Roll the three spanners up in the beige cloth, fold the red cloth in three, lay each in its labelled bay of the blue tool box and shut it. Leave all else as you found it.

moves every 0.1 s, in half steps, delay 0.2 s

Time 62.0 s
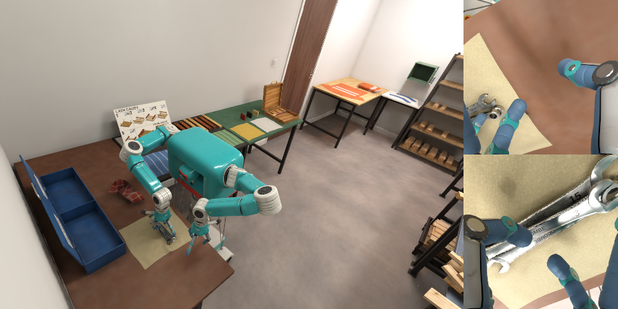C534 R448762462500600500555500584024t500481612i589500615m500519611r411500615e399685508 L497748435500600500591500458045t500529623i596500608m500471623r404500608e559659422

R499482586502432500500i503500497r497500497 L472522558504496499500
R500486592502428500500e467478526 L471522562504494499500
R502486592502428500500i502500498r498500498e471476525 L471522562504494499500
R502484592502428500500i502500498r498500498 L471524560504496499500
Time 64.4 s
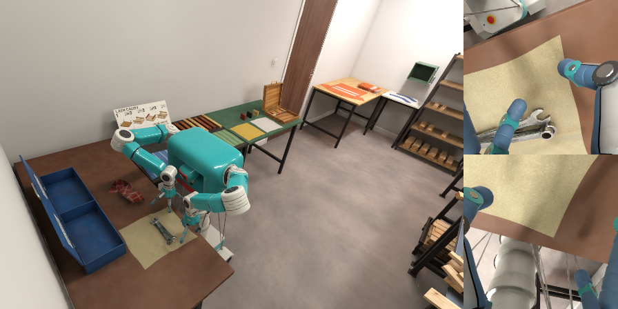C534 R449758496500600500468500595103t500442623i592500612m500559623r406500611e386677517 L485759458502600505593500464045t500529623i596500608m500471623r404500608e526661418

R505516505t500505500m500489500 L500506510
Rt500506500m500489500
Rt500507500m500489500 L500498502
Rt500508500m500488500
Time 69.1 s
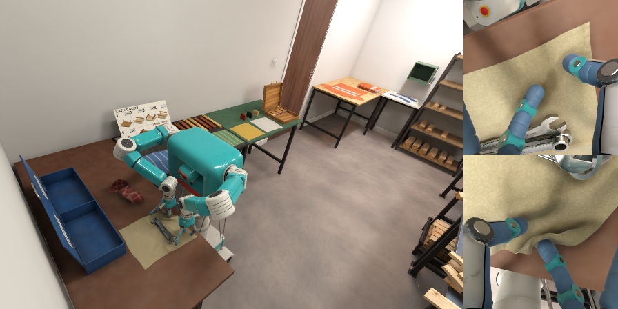C534 R450767488500600500467500595016t500475623i596500609m500505624r408500612e389685513 L478767459500600500593500464026t500535624i596500608m500495625r404500608e514667418

R490480490t500503500i500500499m500499499r496500497 L487480489t500496500i501500500m500498499r499500500
Rt500504500m500501501 Lt500498502i501500499m500491503r499500499
Rt500503501m500509502 Lt500500502
R500498500t500504501 Lt500497501
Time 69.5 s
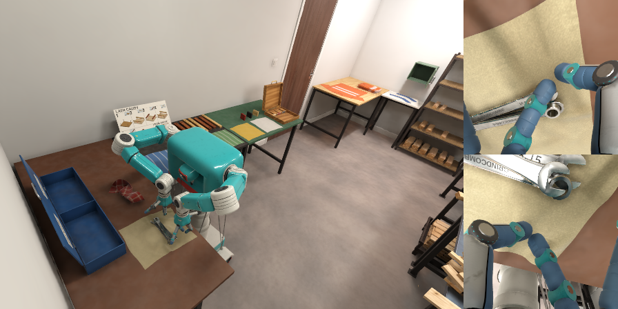C534 R446760484500600500467500594000t500481622i594500611m500494621r406500610e387680516 L473760455500600500593500464003t500525621i594500610m500509617r406500610e517662419

Rt500505500m500504499 Lt500495500
Rt500506500 Lt500495500
Rt500506500 Lt500495500
Rt500505500 Lt500495500
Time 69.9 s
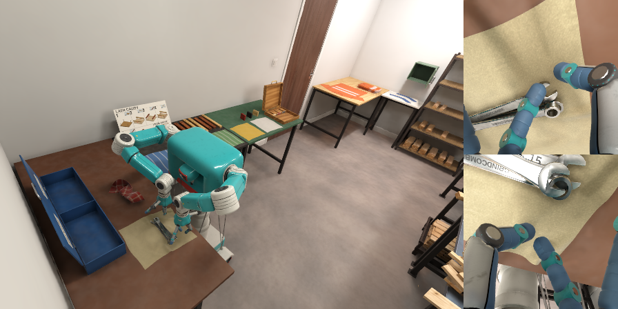C534 R446760484500600500467500594003t500484623i593500612m500501622r405500610e387680516 L473760455500600500593500464013t500524623i596500608m500497623r404500608e518662419

Rt500506500 Lt500495500
Rt500506500 Lt500495500
Rt500506500 Lt500495500
Rt500508495i503500497m500489493r499500499 Lt500495500
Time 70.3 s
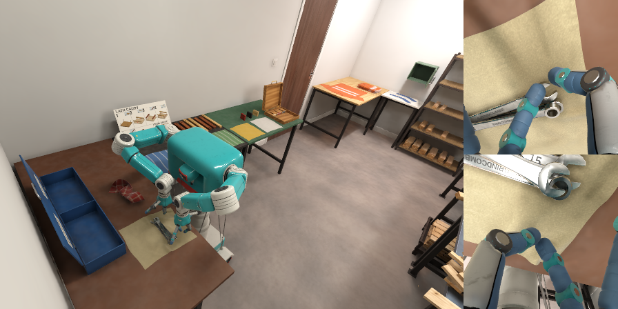C534 R446760484500600500467500594000t500492624i592500612m500503623r405500610e387680516 L473760455500600500593500464007t500517623i596500608m500497623r404500608e517662419

R506500507t500504496i502500498m500492495 L507498503t500503500m500485500
R512500516t500492498m500505498 L518500506502500500500t500513500m500477500
R515502521t500484500i504500496m500521501r498500498 L525502511t500517500m500475500
R515502521t500482500m500526501 L527502512504500499500t500512500m500483500
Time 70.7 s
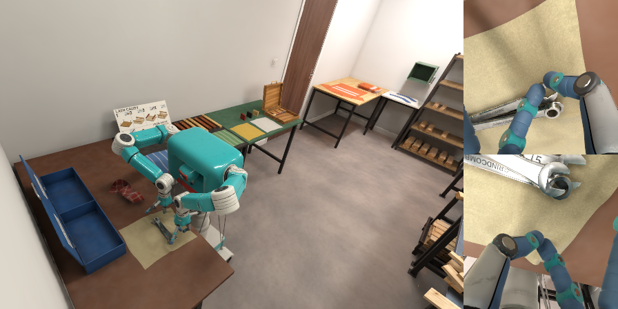C534 R446761484500600500467500595000t500494623i592500612m500503623r405500610e387680516 L474760455500600500593500464005t500513623i596500608m500495623r404500608e518662419

R515502523t500483501 L527502510
R515502523t500490500m500512500 L527502510503500497500
R515502521 L527502512e508498498
R515502521 L525502511504500499500e512498497
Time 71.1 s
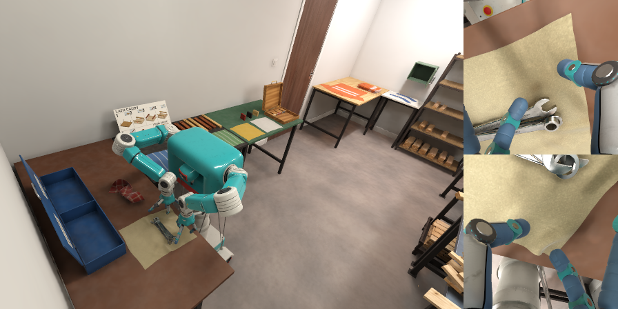C534 R450762489500600500467500595039t500473623i592500612m500526623r405500610e388680515 L480761457501600503593500464045t500529623i596500608m500471623r404500608e522663418

R512502518 L520500508
R507500511 L511500504
hold
hold
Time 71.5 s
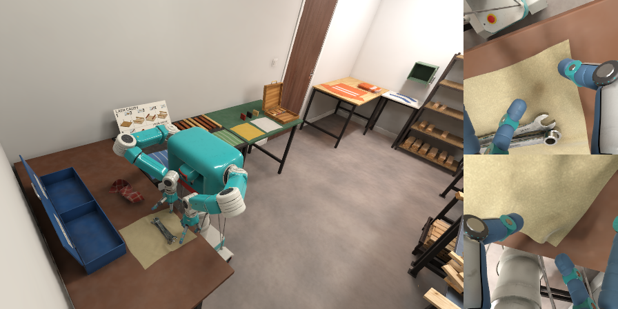C534 R452762493500600500467500594045t500470623i592500612m500529623r405500610e389680514 L485762459502600505593500464046t500530623i596500608m500471623r404500608e524663417

hold
R502514498500508500500 L500514502496500501500
R501532496500514500500 L498532502493500504500
R499534496500512500500 L498532500493500504500
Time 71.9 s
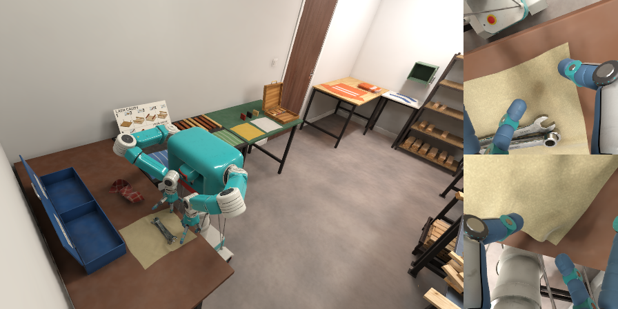C534 R452762493500600500467500594046t500470623i592500612m500529623r405500610e389680514 L485762459502600505593500464046t500530623i596500608m500470623r404500608e524663417

R500526498500508500500 L500526502
R502520500 L500520502
R502514500 L500514500
R500506500 L502508500
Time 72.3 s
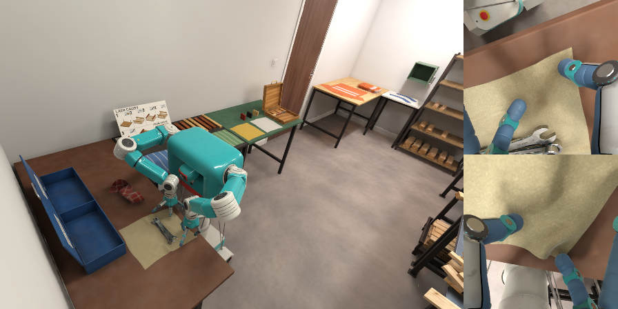C534 R452769492500600501476499597046t500470623i592500612m500529623r405500610e390685513 L484769459500600501593500464046t500530623i596500608m500470623r404500608e519669416

hold
hold
R500504500t500503500m500496500 L498502502500500500500t500496500m500504500
R502504498 L497502503m500505500
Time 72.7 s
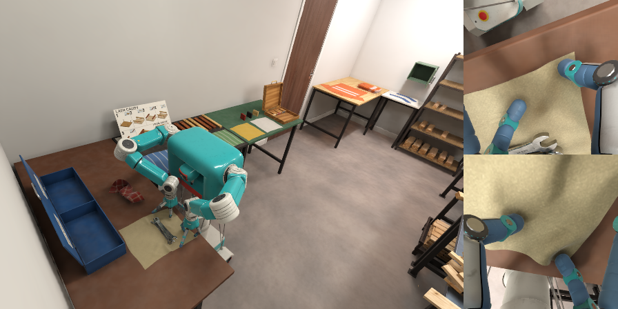C534 R452771492500600500476500597045t500471623i592500612m500530623r405500610e390686512 L484771459500600500593500464046t500529623i596500608m500470623r404500608e518670416

R501504496t500504500m500496500 L496502501t500495500
R501504496t500503501m500496501 L496502501t500496500m500504500
R501504496t500503501m500496501 L495502503t500496500m500504500
R501504496t500503501m500496501 L495502503t500496500m500504500
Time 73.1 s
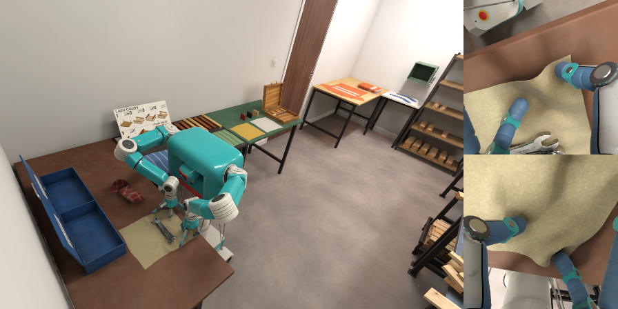C534 R452771491500600500476500597039t500474622i592500612m500527623r405500610e391686512 L484771460500600500593500464038t500525623i596500608m500474623r404500608e517671416

R501504496t500504500m500495500 L497502503t500497501m500504501
Rt500504500m500495500 L497502503t500497501m500503501
R502504498t500504500m500496500 L496502501t500497501m500504501
R501504496t500503501m500496501 L494502501t500496500m500504500
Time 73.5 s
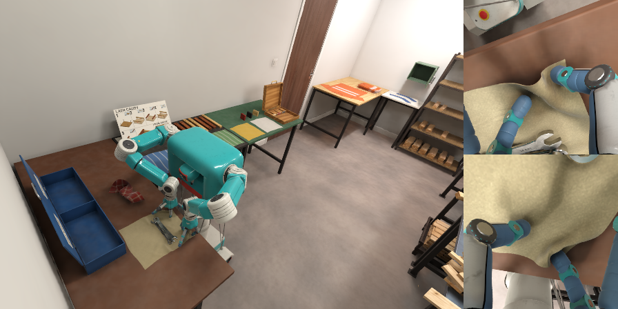C534 R453771490500600500476500597030t500479623i592500612m500522623r405500610e391686512 L483771460500600500593500464029t500520622i596500608m500479623r404500608e516671416

R501504496t500503501m500496501 L495502503t500496500m500505500
R502504498t500503501m500496501 L497502503t500496500m500505500
R502504498t500504500m500496500 L497502503t500496501
R502504498t500504500m500496500 L497502503t500496500m500504500
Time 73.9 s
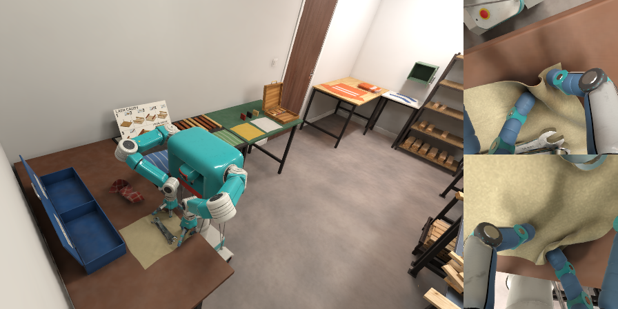C534 R453771489500600500476500597019t500484623i592500612m500517623r405500610e392687512 L482771460500600500593500464019t500515623i596500608m500483623r404500608e515671417

R502504498t500504500m500496500 L496502501t500496500m500504500
R502504498t500503501m500496501 L496502501t500496500m500504500
Rt500503501m500497501 Lt500497501m500504501
Rt500504501m500496501 Lt500497501m500504501
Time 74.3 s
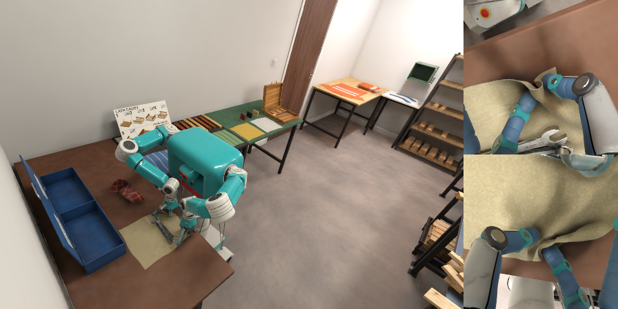C534 R453771488500600500476500597009t500489622i592500612m500511622r405500610e392687511 L480771461500600500593500464008t500510622i596500608m500488623r404500608e514671417

Rm500496500 Lt500497501m500504501
Rt500499500m500495500 L502502500t500496500m500499500
Rm500494502 Lt500495500
Rt500500499m500494502 Lt500494499
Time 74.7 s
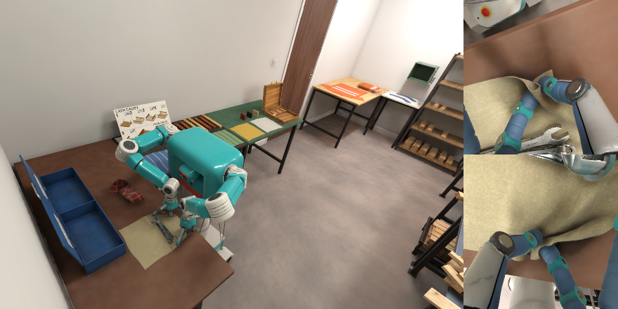C534 R453771487500600500476500597001t500493624i592500612m500507623r405500610e392687511 L480771461499600500593501464001t500506623i596500608m500491624r404500608e513671417

Rt500515493i503500498m500485489r500500499 Lt500494496i500500501m500511495r500500501
Rt500527482i501500500m500473472r502500502 L500504500t500484488i497500503m500528482r503500503
Rt500535473i497500502m500465457r505500504 Lt500475477i495500504m500539466r505500504
Ri494500505m500463459r505500504 Lt500472475i493500506m500540462r507500506
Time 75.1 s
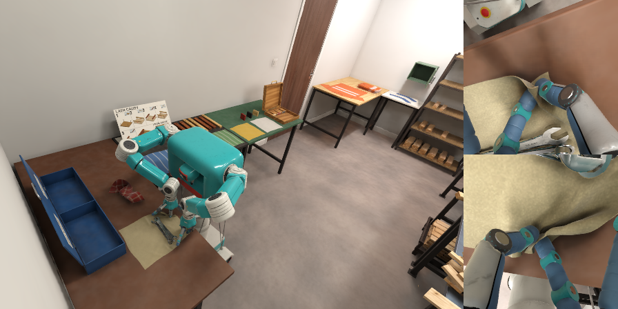C534 R453770488500600500476500597000t500489625i593500612m500502625r405500610e392686511 L480771461500600500593500464000t500502624i597500608m500489624r403500608e514671417

R498506502t500531475i494500504r506500504 Li494500505r506500505
Ri497500502r505500504 Li496500503r504500503
Ri498500501r505500503 Li496500502r504500502
R496494499i496500503r505500503 L499490496i497500502r503500502
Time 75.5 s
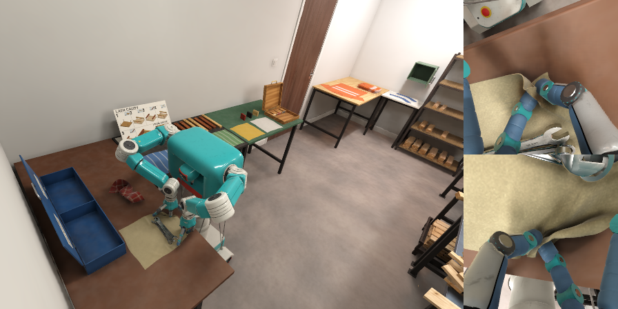C534 R453771487500600500476500597000t500493623i587500616m500505624r411500615e392687511 L480771461499600500593501464000t500502623i589500615m500490623r411500615e513671417

R493480495i495500503 L496476493i497500502r503500502
R487466489i497500502r504500502 L487464487i495500503r505500503e510466510
R482458484i499500500r504500502 L481458482i497500502r503500502
R474456475i499500500r504500502 L474458475
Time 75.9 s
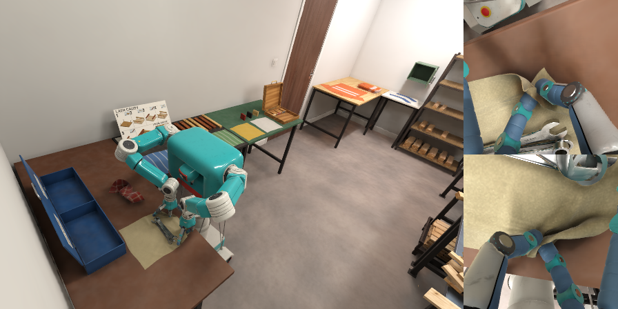C534 R453769487500600501476499597000t500493623i583500619m500505624r417500619e392686512 L479769460500600500593500464000t500502623i585500617m500490623r415500617e515669417

R468460468r504500502 L468460468i499500501r501500501
R465470465i497500502 L463470463
R461478462i496500502 L460480460498500500500i501500499r499500499
R458488460r502500501 L458490458i503500498r497500498
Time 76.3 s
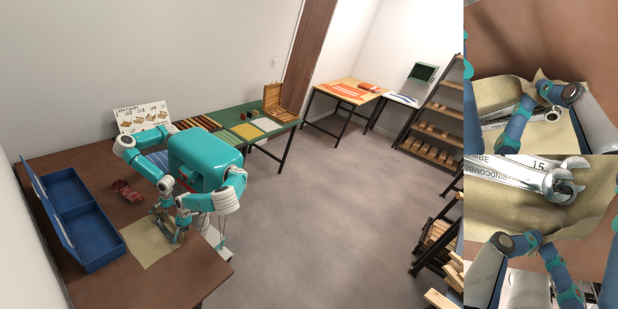C534 R447761481500600500476500597000t500493623i581500619m500505624r422500621e388681515 L474760455500600501593500464000t500502623i582500619m500490623r418500619e518662419

R458498460i499500500 L458498460
R461506462i499500500 L461506462
R463514463i498500500 L463512463
R468518466i498500501 L466518467e477518499
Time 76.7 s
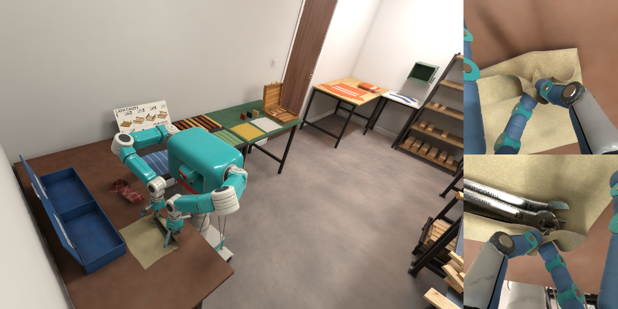C534 R438758473500600500476500597000t500493623i577500621m500505624r424500622e385681516 L465758446500600500593500464000t500502623i582500619m500490623r418500619e517663419

R471522472 L471522472
R474524477 L474522475
R479524480 L479524480
R487516487 L487516489
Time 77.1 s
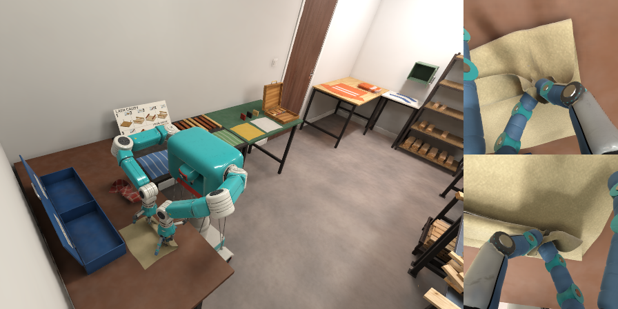C534 R430762465500600501476499597000t500493623i576500622m500505624r424500622e385686516 L457762438500600500593500464000t500502623i583500619m500490623r417500619e513667418

hold
L500498500
R502496502
hold
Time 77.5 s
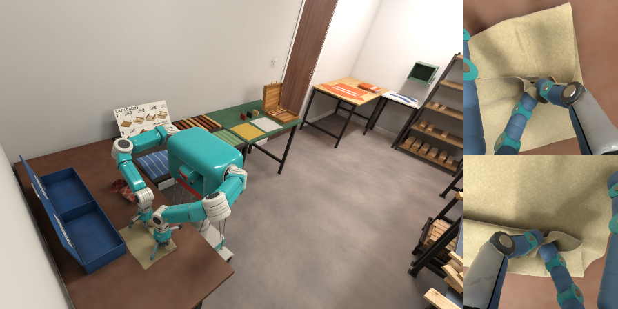C534 R427766462500600500476500597000t500493623i575500622m500505624r424500622e385689516 L454766435500600500593500464000t500502623i583500619m500490623r417500619e510671418

hold
hold
R500508500 L500508500
R500520500 L500518500
R505522505 L505520505
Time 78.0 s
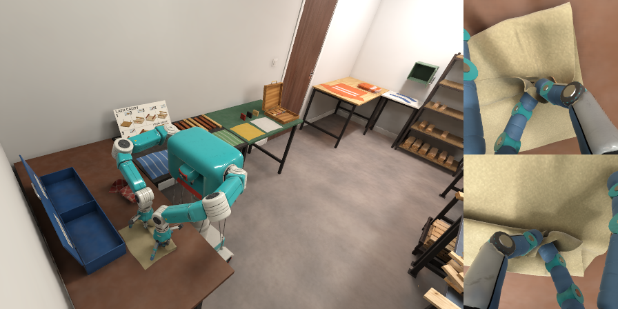C534 R427766462500600500476500597000t500493623i575500622m500505624r424500622e385689516 L454766435499600500593501464000t500502623i583500619m500490623r417500619e510671418

R511514512 L511514512
R521506522 L521508522
R529502528e502490500 L529502526e501490504
R532502534 L531500530
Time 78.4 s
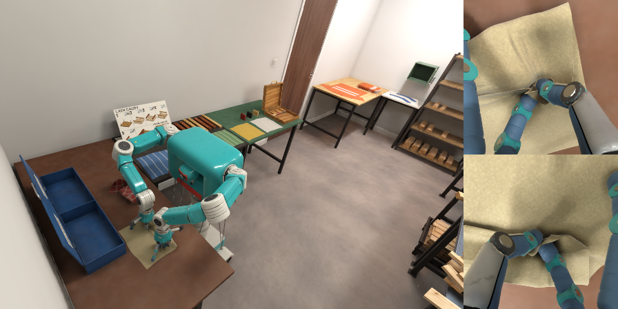C534 R428770463500600500476500597000t500493623i575500622m500505624r424500622e386691515 L455770436499600500593501464000t500502623i583500619m500490623r417500619e510673418

R532500534 L532500532
R532500534 L534500531
R532502532 L531500528
R521500520 L519500518
